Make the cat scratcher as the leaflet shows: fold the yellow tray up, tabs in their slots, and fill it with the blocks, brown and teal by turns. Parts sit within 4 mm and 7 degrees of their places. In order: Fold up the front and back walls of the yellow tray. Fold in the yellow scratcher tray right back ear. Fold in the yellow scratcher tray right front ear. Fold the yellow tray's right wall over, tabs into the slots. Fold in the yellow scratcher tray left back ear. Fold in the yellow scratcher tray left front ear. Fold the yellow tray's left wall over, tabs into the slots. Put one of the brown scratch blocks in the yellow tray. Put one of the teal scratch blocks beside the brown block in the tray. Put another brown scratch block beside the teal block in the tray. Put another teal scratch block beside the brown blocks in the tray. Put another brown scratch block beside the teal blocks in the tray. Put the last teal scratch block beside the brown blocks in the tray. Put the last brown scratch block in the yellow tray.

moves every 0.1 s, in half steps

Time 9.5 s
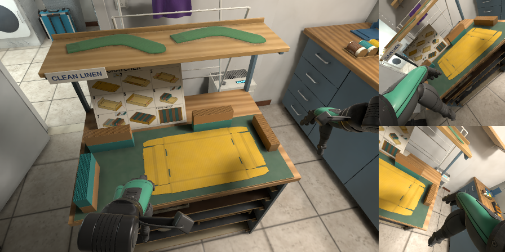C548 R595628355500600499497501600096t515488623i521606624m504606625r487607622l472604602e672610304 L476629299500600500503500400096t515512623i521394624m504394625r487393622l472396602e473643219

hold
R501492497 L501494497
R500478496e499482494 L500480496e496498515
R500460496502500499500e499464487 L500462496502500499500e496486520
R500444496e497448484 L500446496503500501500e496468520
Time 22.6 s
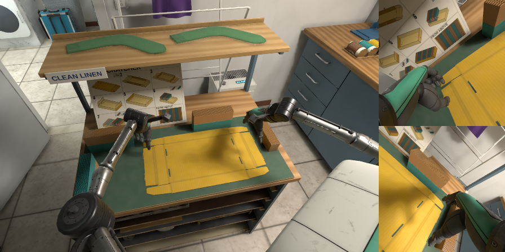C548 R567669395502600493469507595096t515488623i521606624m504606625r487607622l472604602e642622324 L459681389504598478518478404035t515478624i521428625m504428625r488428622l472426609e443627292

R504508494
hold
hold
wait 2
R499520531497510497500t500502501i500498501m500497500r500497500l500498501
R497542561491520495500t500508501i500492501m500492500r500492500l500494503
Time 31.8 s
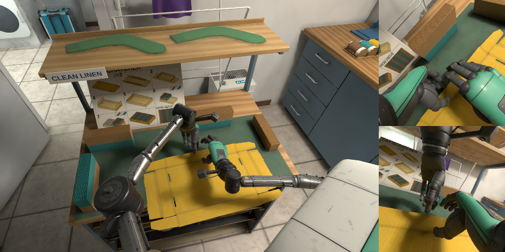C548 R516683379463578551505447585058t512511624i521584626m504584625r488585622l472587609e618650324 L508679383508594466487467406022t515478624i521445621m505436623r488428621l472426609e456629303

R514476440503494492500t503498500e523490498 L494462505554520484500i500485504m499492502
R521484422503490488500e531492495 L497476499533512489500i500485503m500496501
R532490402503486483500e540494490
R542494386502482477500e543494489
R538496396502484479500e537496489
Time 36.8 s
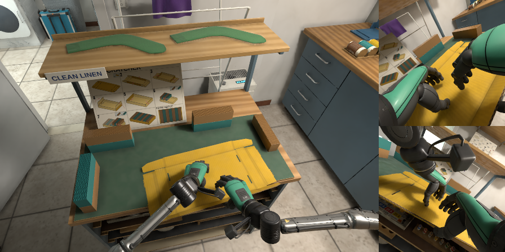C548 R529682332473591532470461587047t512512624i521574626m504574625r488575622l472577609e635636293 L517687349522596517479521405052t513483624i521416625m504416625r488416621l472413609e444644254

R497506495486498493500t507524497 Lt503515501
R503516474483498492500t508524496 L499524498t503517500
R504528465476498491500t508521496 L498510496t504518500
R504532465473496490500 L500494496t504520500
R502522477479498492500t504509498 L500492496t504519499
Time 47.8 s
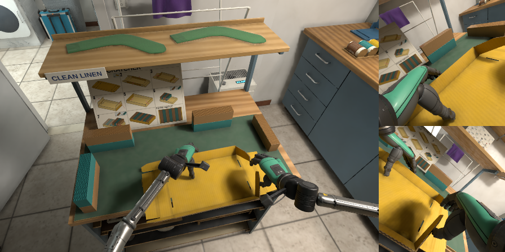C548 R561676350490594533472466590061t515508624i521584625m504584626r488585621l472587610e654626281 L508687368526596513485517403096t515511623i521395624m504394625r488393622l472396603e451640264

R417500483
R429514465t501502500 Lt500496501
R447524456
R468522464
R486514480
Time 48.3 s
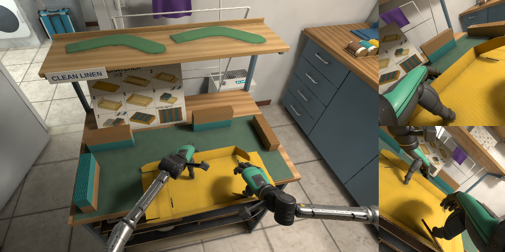C548 R547680342490594533472466590059t515511624i521584625m504584626r488585621l472587610e644632288 L508687368526596513486517403096t515512622i521395624m504394625r488393621l472396603e451640264

R503480503508500503500
R517440518521500508500t501499501e525480486
R545432508537496514500t500499500e557480456
R580462478550492517500e591484416
R611502460550490519500e605484383
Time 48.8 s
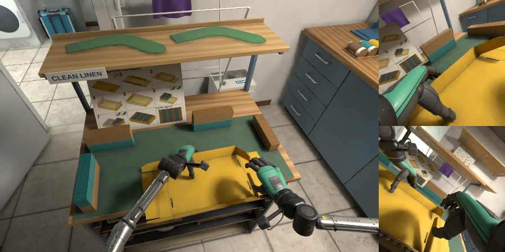C548 R558669341480580557473440575059t515510624i521584625m504584626r488585621l472587610e654629280 L508687368526596513485517403096t516512623i521395624m504394625r488393621l472396603e451640264

R628524463545490517500e594470375
R620548478537490514500e563470403
R592570490532492512500
R558582502530496513500 L499516503504498498500
R528580507528498513500
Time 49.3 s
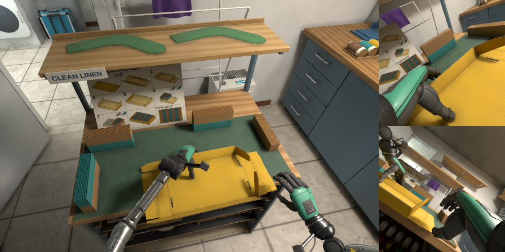C548 R581682337468555577479417551060t515510624i521584625m504584626r488585621l472587610e667626261 L508687368527595513486518403096t515511623i521395624m504394625r488393621l472396603e451640264

R507560506522498510500
R502530504
R501508502
R501500502500502500500
hold
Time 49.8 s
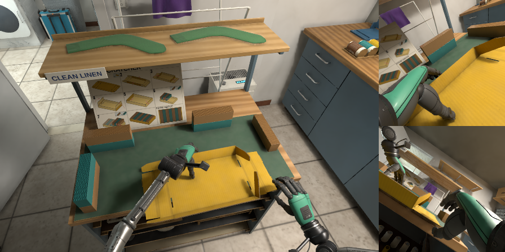C548 R581687338466548581481412544060t515510624i521584625m504584626r488585621l472587610e664633264 L508687368527595513486518403096t515511623i521395624m504394625r488393622l472396603e451640264

hold
R499502503
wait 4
Lt501497500
hold
hold
hold
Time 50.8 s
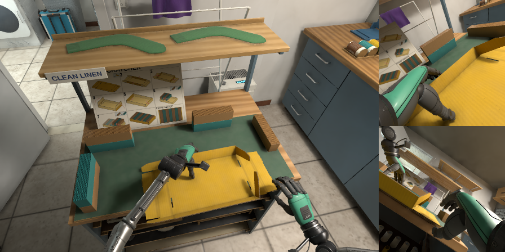C548 R581687338466548581481412544060t515510624i521584625m504584626r488585621l472587610e664633264 L508687368527595513486517403096t515512622i521395624m504394625r488393621l472396603e451640264

R501458502
R499418503497500499500
R496418511489500496500 L500516500
R490448522478500490500
R485472535465502485500
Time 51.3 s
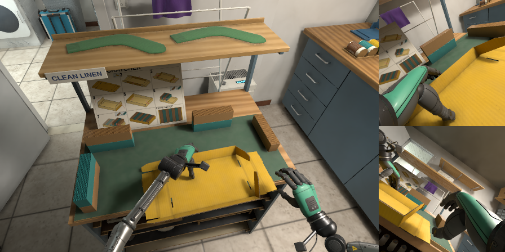C548 R581674340468555577479417551060t515510624i521584625m504584626r488585621l472587610e668625260 L508687368527595513486518403096t515511622i521395624m504394625r488393621l472396603e451640263

R483482543455504483500
R481486544452502482500
R481486544452502482500
R481486544453502484500
R481488544452502482500e471484555
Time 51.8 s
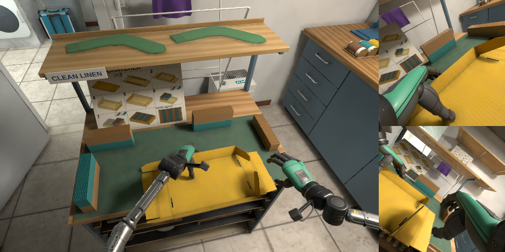C548 R577671350480584550470446579060t515510624i521584625m504584626r488585621l472587610e666621266 L508687368527595513486518403096t515512622i521395624m504394625r488393621l472396603e451640263

R480492547450502481500
R479492549447504480500
R477496550444504480500
R476496553442502479500
R475498556442502479500
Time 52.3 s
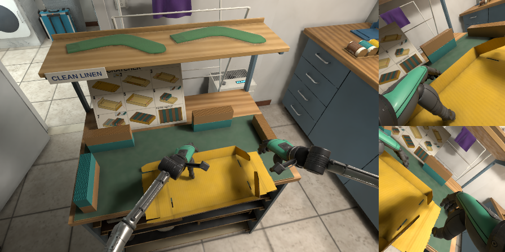C548 R573669359495599512467487594060t515510624i521584625m504584626r488585621l472587610e652617285 L508687368527595513486518403096t515512622i521395624m504394625r488393621l472396603e451640263

R475500556442502480500
R476504553447502480500
R479506549450502481500
R484510541459502484500
R487514530471502489500
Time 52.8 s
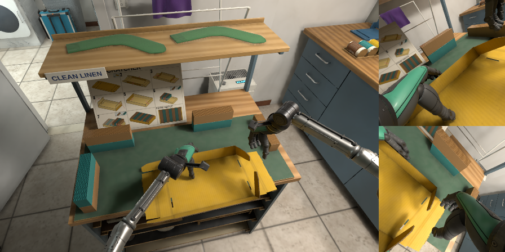C548 R567669371512592462471540587060t515510624i521584625m504584626r488585621l472587610e622614302 L508687368527596513486517403096t515512622i521395624m504394625r488393621l472396603e451640263

R495530518484502494500
R500552509e474514505
R493550494
R476520476
R455494466
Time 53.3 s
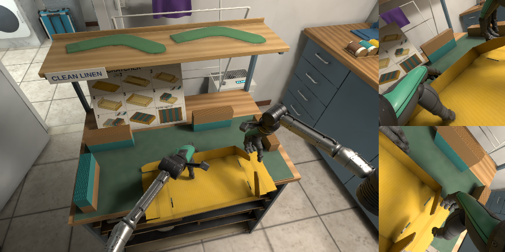C548 R564677370514588455473547584060t515510624i521584625m504584626r488585621l472587610e615616304 L508687368527596513486517403096t515512622i521395624m504394625r488393621l472396603e451640263

R442490470
R433498485
R431508499
R435516512
R442524527
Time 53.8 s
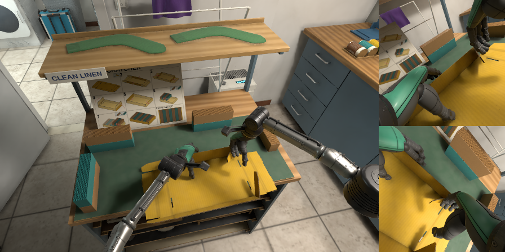C548 R548677367514588455473547584060t515510624i520584625m504584626r488585621l472587610e605617305 L508687368527595513486518403096t515512622i521395624m504394625r488393621l472396603e451640263

R456524529i501500500
R476516520
R507498501
R541480479
R572474475m500501500e605482502
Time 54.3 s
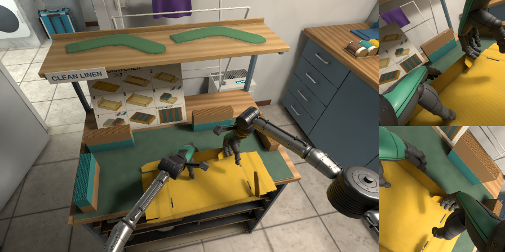C548 R544679369514588456473547584059t515510624i521584625m504584626r488585621l472587610e601618305 L508687368527595513486517403096t516512622i521395624m504394625r488393621l472396603e451640263

R594480489e599484494
R589474507e568484495
R562450515
R530434513500500500500
R512434503504500500500
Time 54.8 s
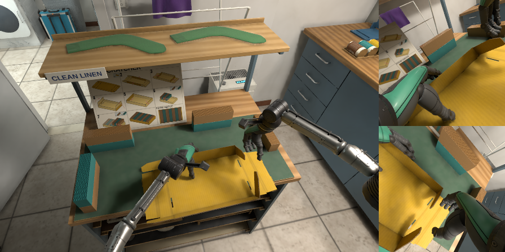C548 R563668368514589456473546585060t515510624i521584625m504584626r488585621l472587610e617613304 L508687368527595513486517403096t515512622i521395624m504394625r488393621l472396603e451640263

R512454488518498505500
R520478471534498511500
R528500456546498518500
R532508445557496522500e637510425
R532512441559496523500
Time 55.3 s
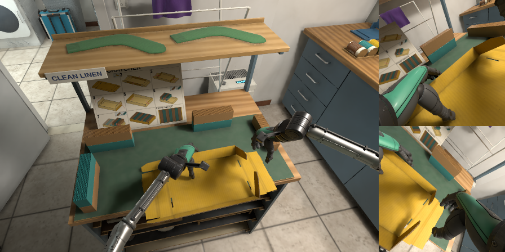C548 R568663362504599487469514594060t515510624i521584625m504584626r488585621l472587610e642612293 L508687368527595513486517403096t515512622i521395624m504394625r488393621l472396603e451640263

R528514441557496522500
R525520444551498520500
R525522449551498520500
R525526453550496519500
R524530456548496518500
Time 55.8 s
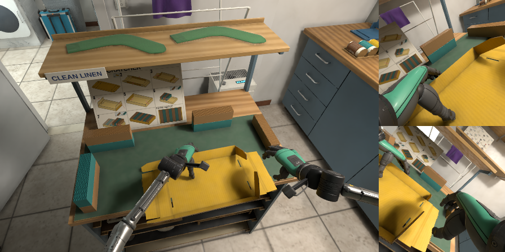C548 R574667350486593534468463587060t515510624i521584625m504584626r488585621l472587610e663617271 L508687368527595513486517403096t515512622i521395624m504394625r488393622l472396603e451640263

R523534459545496517500
R522538461542498516500
R522542461540498515500
R523546463542498516500
R521556470542498516500
